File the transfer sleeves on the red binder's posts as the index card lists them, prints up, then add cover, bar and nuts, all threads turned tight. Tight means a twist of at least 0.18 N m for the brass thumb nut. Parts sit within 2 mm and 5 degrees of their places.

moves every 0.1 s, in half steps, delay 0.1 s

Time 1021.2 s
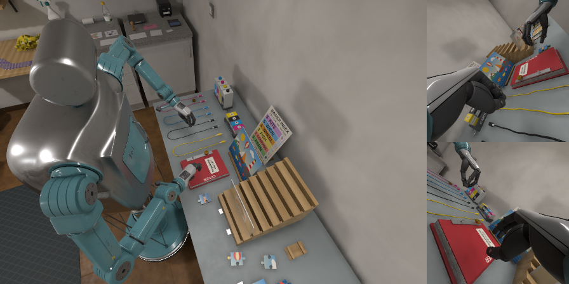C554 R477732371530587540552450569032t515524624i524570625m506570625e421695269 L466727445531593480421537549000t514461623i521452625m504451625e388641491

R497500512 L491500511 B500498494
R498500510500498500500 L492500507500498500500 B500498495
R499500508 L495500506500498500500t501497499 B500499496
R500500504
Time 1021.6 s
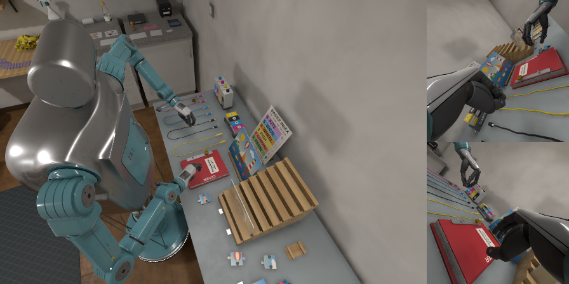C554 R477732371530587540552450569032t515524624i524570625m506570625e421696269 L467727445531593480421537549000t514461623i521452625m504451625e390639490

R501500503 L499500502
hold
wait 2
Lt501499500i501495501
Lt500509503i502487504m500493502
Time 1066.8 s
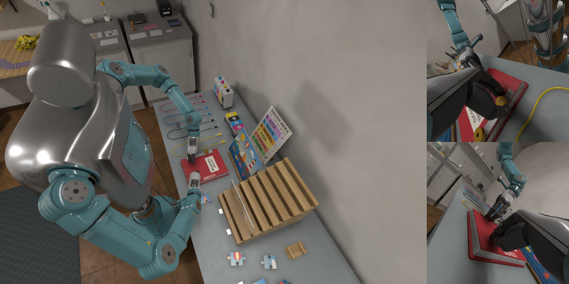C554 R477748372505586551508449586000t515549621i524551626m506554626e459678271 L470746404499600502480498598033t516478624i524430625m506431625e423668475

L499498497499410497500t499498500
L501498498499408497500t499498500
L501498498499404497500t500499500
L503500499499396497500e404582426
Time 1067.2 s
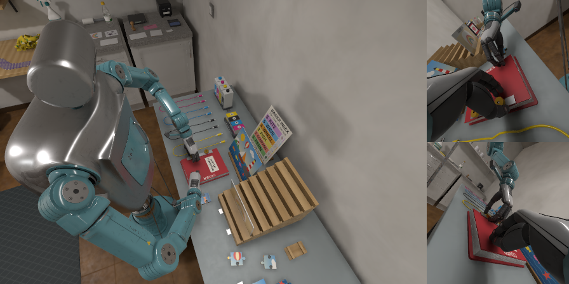C554 R477748372505586551508449586000t515549621i524551626m506554626e459678271 L470746403499600501425499566031t515476624i524430625m506431625e407678471

L504500502501388498500
L503500503501382498500
L502500501503382499500e444572356
L501500503503384499500
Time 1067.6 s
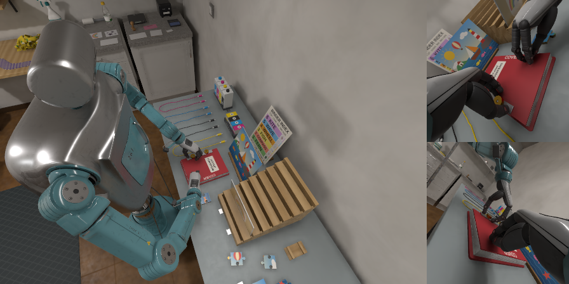C554 R477748372505586551508449586000t515549621i524551626m506554626e459678271 L470746403499600499400499492031t515476624i524430625m506430625e391695447

L499500502503404499500
L497500501502448501500
L498500499502484501500
Lm500503499
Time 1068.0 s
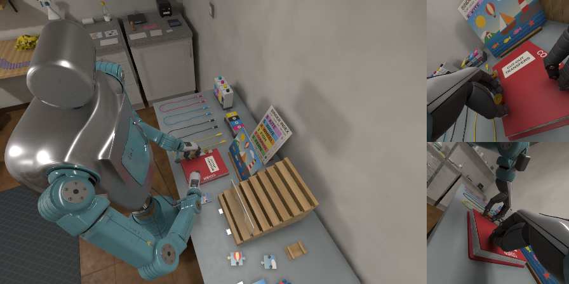C554 R477748372504586551508449585000t515549621i524551626m506554626e459678271 L471746403500600499419500442032t515476624i524430625m506428626e389699430

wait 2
Lm500504499
hold
L500500500
Lm500504499
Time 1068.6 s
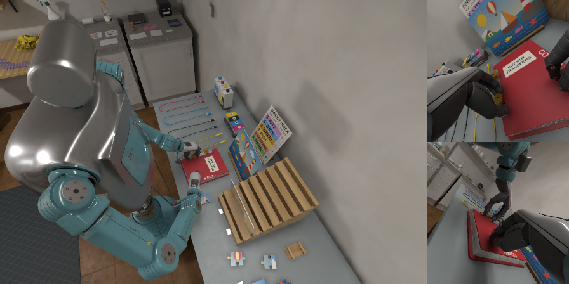C554 R477748372504586551508449586000t515549621i524551626m506554626e459678271 L470746403500600500419500442031t515476624i524430625m506429625e389699430

Lt500499500i500501500m500502499
L499502506t500496500i500505500m500501500
L501502513500502500500t500496500
L501502513500536500500t500496500i500505500m500501500e498486563
L501502507500582500500t500496500i500504500m500499500e506466617
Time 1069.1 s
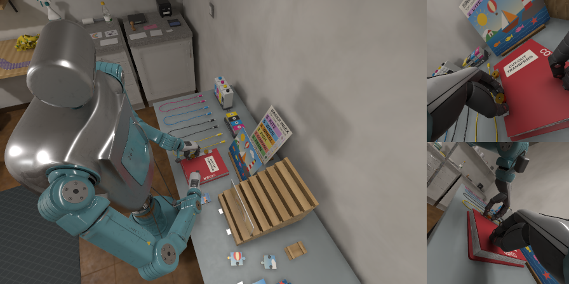C554 R477748371505586551508449586000t515549621i524551626m506554626e459678271 L470746405500600500414500449025t515472624i524435625m506430625e389698435

L501502503500608500500t500496500
L499502502500614500500t499499500i500501500m500502500
L499502502500616500500t499493498i499504499m500505499
L501502503499616502500t499487496i499507498m500508498
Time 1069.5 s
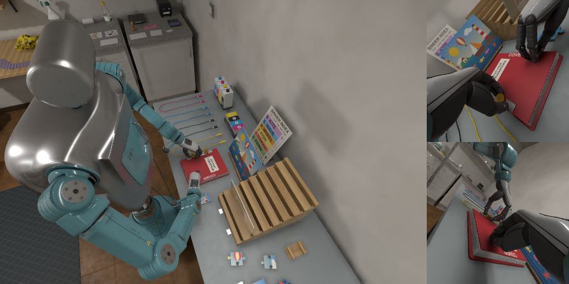C554 R477748372505586551508449586000t515549621i524551626m506554626e459678271 L470746404500600501404500527020t517470624i524436626m506432625e396686463

L502502505499608502500t499486495i499508497m500507497
L504500506498598499500t499486496i499507498m500507498
L504500506498592499500t498487496
L505500504500588500500
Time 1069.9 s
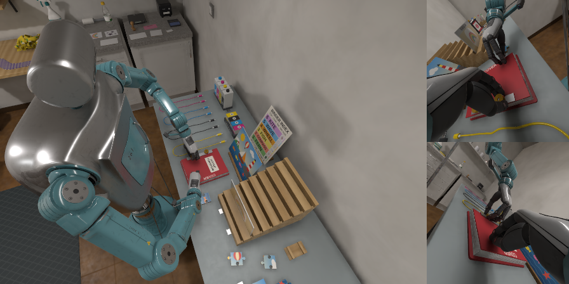C554 R477748372505586551508449586000t515549621i524551626m506554626e459678271 L470746405500600501446499584016t517467624i524439625m506434625e415670476

L506500505500586500500
L505500502499590502500
L506500501499600502500
L504500500500610500500e578506454
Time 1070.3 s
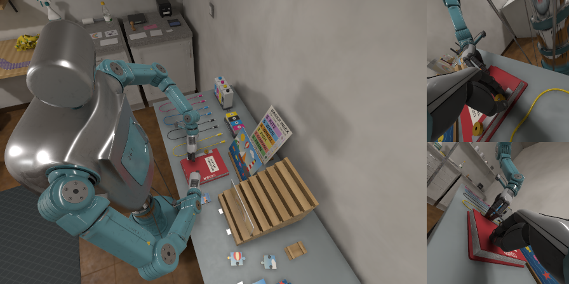C554 R477748372505586551508449586000t515549621i524551626m506554626e459678271 L470746406500600501508499600018t519468624i523436626m507435625e429666473

L501500498500616500500t495486495i499511496
L498500499501616503500t493486495i500512496m500503498
L493502501501618503500t496484495m499503498
L490502507503618503500e568496428
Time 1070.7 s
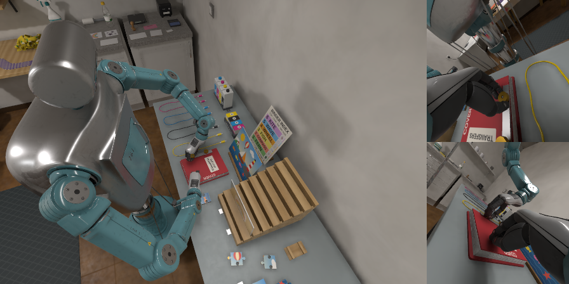C554 R477748372504586551508449585000t515549621i524551626m506554626e459678271 L471746404501600498578500562018t516468624i521431626m506439622e445668459

L492500512505618502500i501515496m500501500e563488430
L496500514504618500500e556484435
L500502511503618499500m500501501e548482443
L503502512503616497500m500501500e537484451
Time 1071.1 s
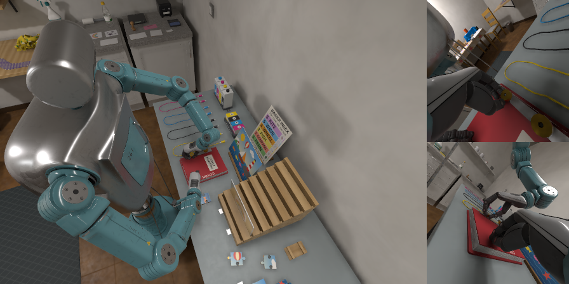C554 R477748372505586551508449585000t515549621i524551626m506554627e459678271 L469746404499600498599501483007t514460621i523437625m506440623e457666446

L508500512503616497500e531482457
L511500509503590497500t502495499i500509498
L512500508503546497500t501497499i500508498m500499500
L509502504501514498500t501500500m500499501
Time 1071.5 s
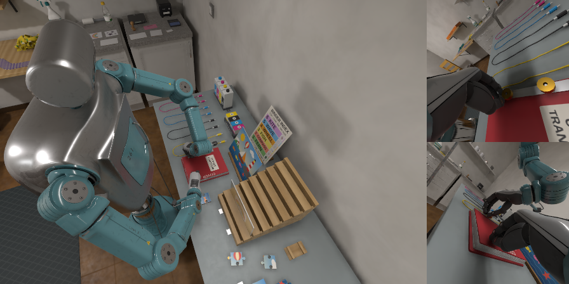C554 R477748372505586551508449586000t515549621i524551626m506554626e459678271 L469746405498600500571501430002t515457621i523439625m506441622e461663440

L512500503t501503501i500505499m500498501
Lt501504501i500504499m500497501
Lt501504501i501503499
L512502503500502496500t500508502i501499499m500495501
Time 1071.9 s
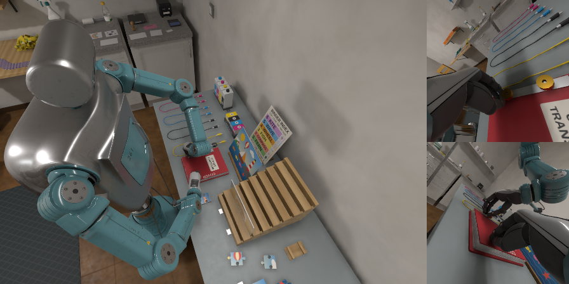C554 R477748372505586551508449586000t515549621i524551626m506554626e459678271 L469746405498600500571501429007t515460622i523439625m506438624e461663440

L512502503500504496500t500516502i501491500m500490501
L512500503502502496500t500521502i501487500m500486501
L510498502501490498500i501487500m500489501
L503492499499452497500t500510501i500491500
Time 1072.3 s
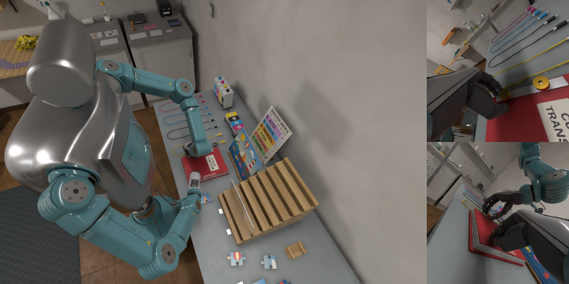C554 R477748372505586551508449586000t515549621i524551626m506554626e459678271 L470746405499600500571501430040t515480624i524426625m506425625e461663440

L500482500499414497500i500496500
L500472500500394500500
L500466500499390502500i500501500e473494560
L502474501500390500500e466494566
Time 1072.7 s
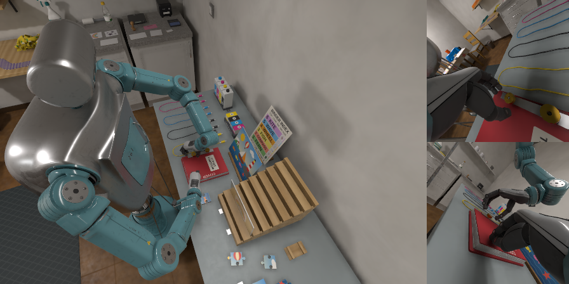C554 R477748372505586551508449586000t515549621i524551626m506554626e459678271 L470741405500600500600500492047t515484625i524422625m506423625e457663449

L502484501500392500500e453498569
L500494500500392500500e445502569
L500498500500390500500
L500500500498390499500
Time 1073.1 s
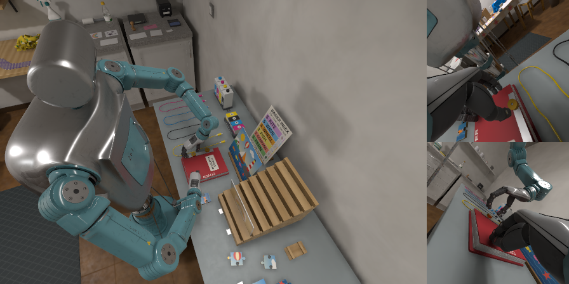C554 R477748372505586551508449586000t515549621i524551626m506554626e459678271 L470738405500600501576499566046t515484625i524423625m506423625e446663464

L500500500498390499500
L500502500500392500500e428486557
L500502500500392500500
L500502500498396499500
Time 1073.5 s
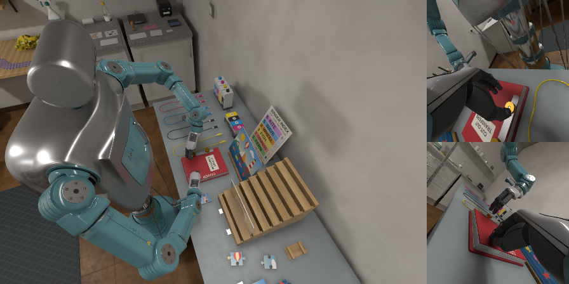C554 R477748372505586551508449586000t515549621i524551626m506554626e459678271 L470738406499600501506499600046t515484625i524423625m506423625e431661476

L499500497498402499500e423516524
L497500497498408499500e410544505
L498500499500408500500
L500502500501406498500
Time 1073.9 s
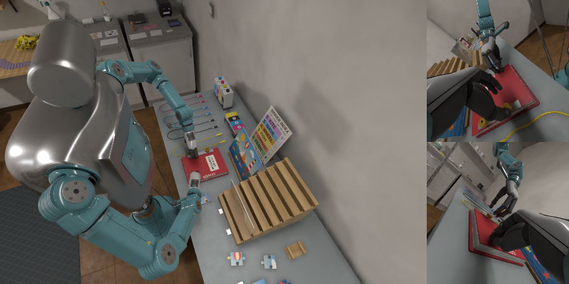C554 R477748372505586551508449586000t515549621i524551626m506554626e459678271 L470738405499600500442499581046t515484625i524423625m506423625e415667478

L502502496501398498500e421574456
L503500499501392498500
L504500502501388498500
L504500502503388499500
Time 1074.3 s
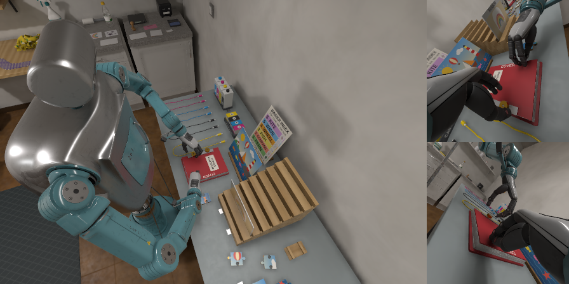C554 R477748372505586551508449586000t515549621i524551626m506554626e459678271 L470738405499600499402500519046t515484625i524423625m506423625e399683466

L500502500503388499500
L498500499503404499500e478564383
L498502499502446501500
L500502500502482501500
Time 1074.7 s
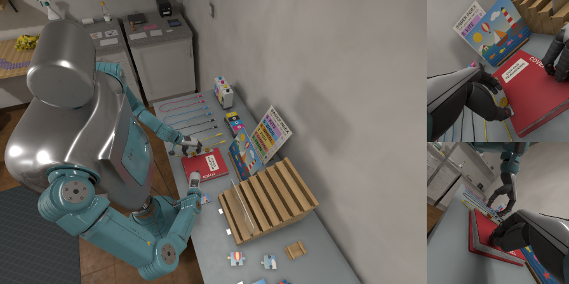C554 R477748372505586551508449586000t515549621i524551626m506554626e459678271 L470738405500600499409500458046t515484625i524423625m506423625e394695445

hold
hold
hold
hold
R499496497
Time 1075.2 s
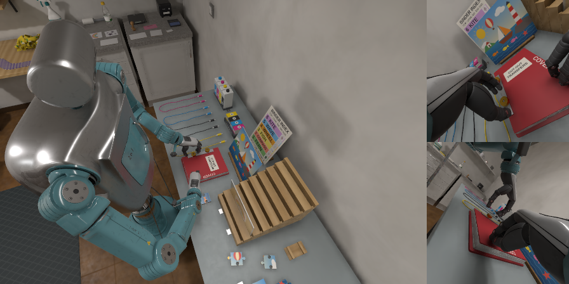C554 R477748372505586551508449586000t515549621i524551626m506554626e459678271 L470738405500600500410500457046t515484625i524423625m506423625e394696445

R498478499
R495474515498504499500
R490482531500508500500t501501500i499496499
R492498527500506500500t501502499i499495498m500495497
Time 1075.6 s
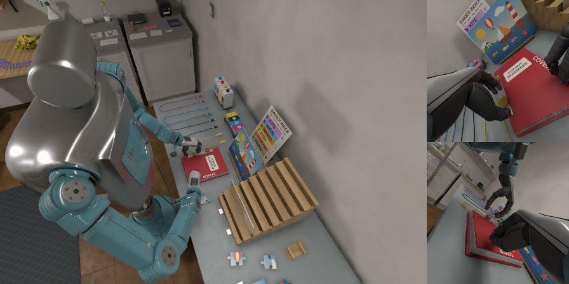C554 R477745373506587550510450586000t515547622i524551625m506552626e459678270 L470738405500600500410500457046t515484625i524423625m506423625e394696445

R496512514t501503499i498495498m500494497
R498518504t501504499i498495498
R500520500t502505498i498495498m500493496
R500520500t501502499i499496498m500494497
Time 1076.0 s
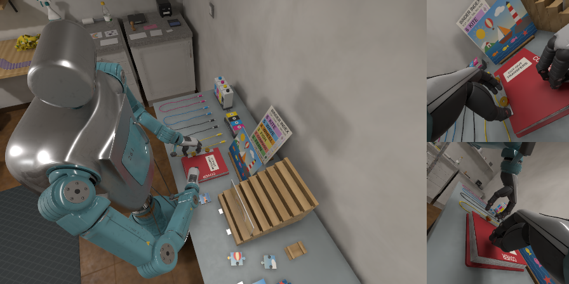C554 R476747376507587549511450586000t515547622i524550625m506551626e457680273 L470738405500600500410500457046t515484625i524423625m506423625e394696445

R500518500t501496501i500499500m499498499
R500516500t501499500i499497499m499496498
Ri498496499
Rt501499501m500495498
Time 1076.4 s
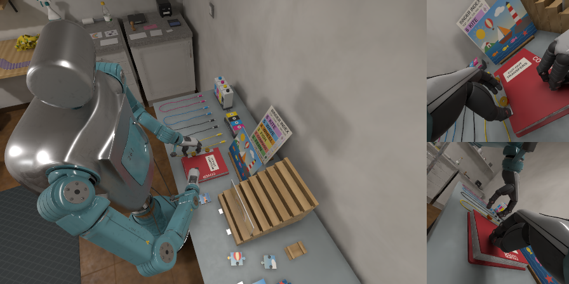C554 R476748376507586550511449585000t515547621i524551626m506552625e457681273 L470738405500600500410500457046t515484625i524423625m506423625e394696445

R498514499497502501500
hold
hold
L501516513t500494500i500505500m500506500
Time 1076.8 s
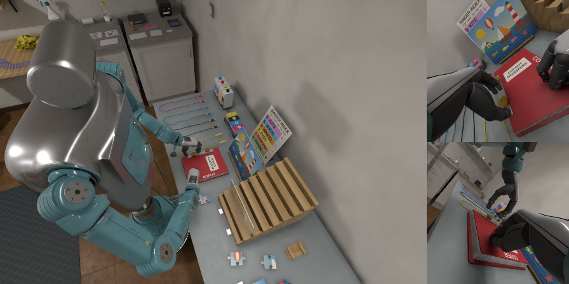C554 R476748376507586550512449585000t515548622i524552626m507552626e457681273 L470738405500600500410500457046t515484625i524423625m506423625e394696445

L501532522t500488500i500511500m500511500
L500536520501500503500t500488500i500512500m500512500
L501528507t500488500i500512500m500512500
L502518501500500500500t500498499i500501499m500502499
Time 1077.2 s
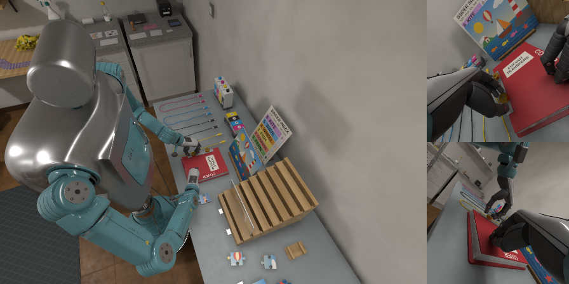C554 R476748376507586550512449585000t515548622i524552626m507552626e457681273 L471744409500600501410500457022t515472625i524435625m506435625e393695446

L498516499t500496498i499502499m500501499
L496514498499502502500
L498506499499504502500t500496499
L498504499499502502500t500496499i500504499m500503499
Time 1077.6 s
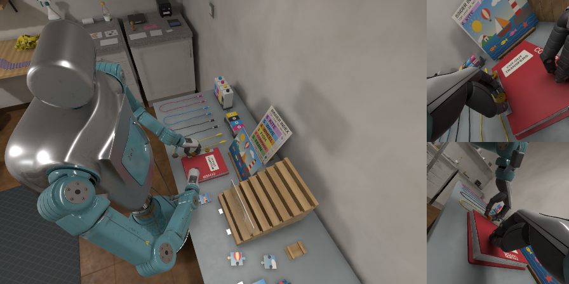C554 R476748376507586550512449585000t515548622i524552626m507552626e457681273 L471746409500600500409500458020t515469623i524433625m506435625e393695447

L498504499500498500500t500495499i500505499m500504499
Lt500494499i499506499
L496502498499502502500t501492498i499506499m500504499
L496502498499516502500t501491498i499507499m500505499
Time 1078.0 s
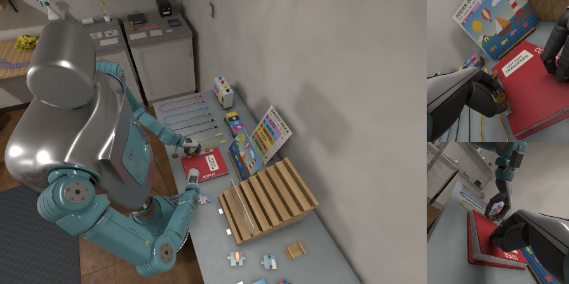C554 R476748376507586550512449585000t515548622i524552626m507552626e457681273 L471746409500600500409500457019t515468623i524434625m506436625e393695446

L498504499499528502500t501491497i499508498m500506498
L498504499499536502500t500490497
L499502497499538502500t500489497i499509498m500506498
L499502497499538502500t500488496
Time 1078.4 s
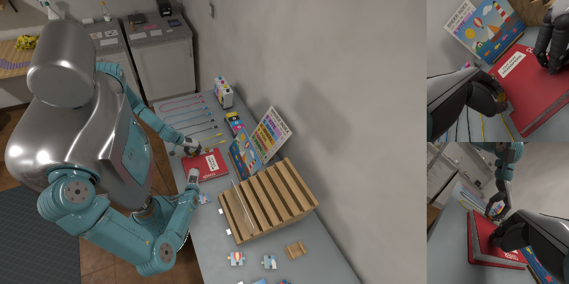C554 R476748376507586550512449585000t515548622i524552626m507552626e457681273 L471746409500600501402500479018t516468623i524434625m506437624e394691454

L497502497499538502500t500487496i498510497e514472546
R499516497 L497504497499538502500t500486496m500506498
L498504495497538501500t499485495i498511496
L498502495497538501500
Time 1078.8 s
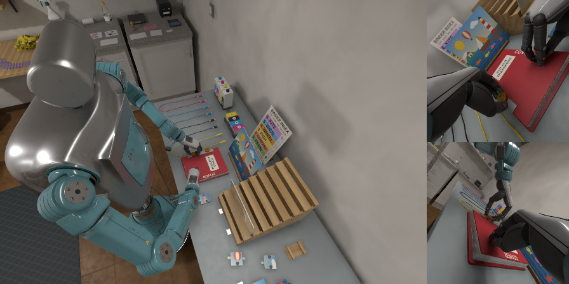C554 R476748376507586551511449585000t515548622i524552626m507552626e457681273 L471746409500600501400500505017t517468623i523434625m506438624e397686463

L498502495499534502500t499483494i499512497m500506497
L498502495499524502500
L496502494499514502500t499481493i499513496m500507497
hold
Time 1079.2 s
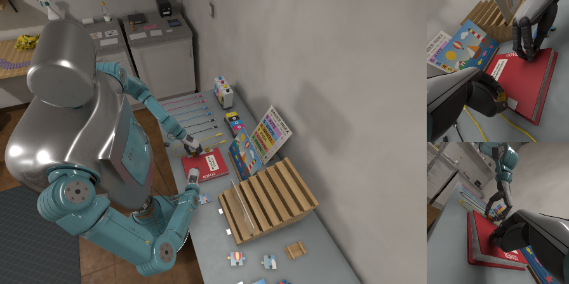C554 R476748376507586551511449585000t515548622i524552626m507552626e457681273 L471746409500600501402499521017t517468623i524434625m506438624e399682467

Lt500479493i498514496m500508497
Lt500478492
hold
Lt500477491i498516495m500509496
Lt500488496i499508498m500505498
L498502495498504499500t501500500i501500500m500501500
Lt500501500i500499500m500499500
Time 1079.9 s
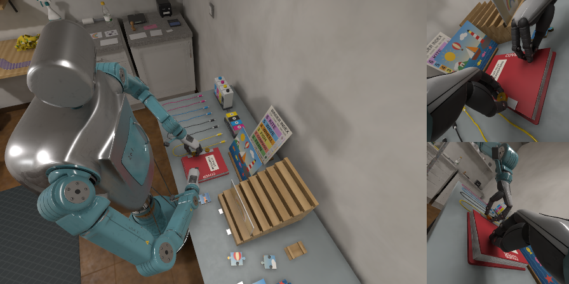C554 R476748376507586551511449585000t515548622i524552626m507552626e457681273 L471746409500600501402500522017t516468623i523434625m505438624e399682467

L498502495499502502500t500501500i500498500m500498500
L498502495499480502500t500501500i500498500m500498500
L498502495500444500500t500502500i500498500m500497500
L498502495500416500500t500504500i500497500m500496500e467562413
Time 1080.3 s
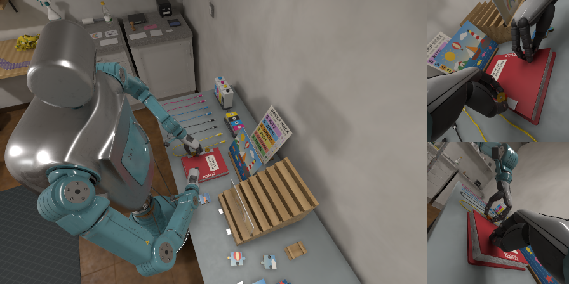C554 R476748376507586551511449585000t515548622i524552626m507552626e457681273 L471746409500600500401500513022t516470624i523431625m505435624e397686463

L499500497500406500500i500499500
L500500500500426500500t500502500m501498500
L500500500502462501500m501500500
Lm500501500
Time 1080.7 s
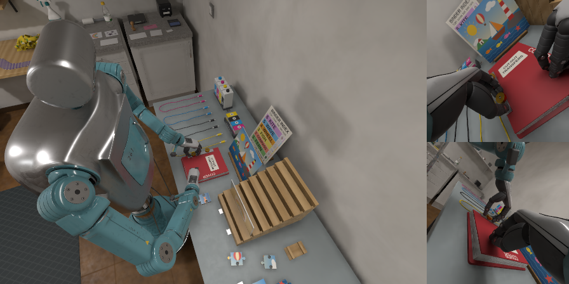C554 R476748376507586551511449585000t515548622i524552626m507552626e457681273 L471746408499600499409499459028t516474624i523430625m505432624e393695446

Lt500501500m500501500
Lt499502500m500499500
Lm501498501
Lt499502501
Lt500499501i500503500m501501501
L501500503499500497500t500493501i500509500m500508500
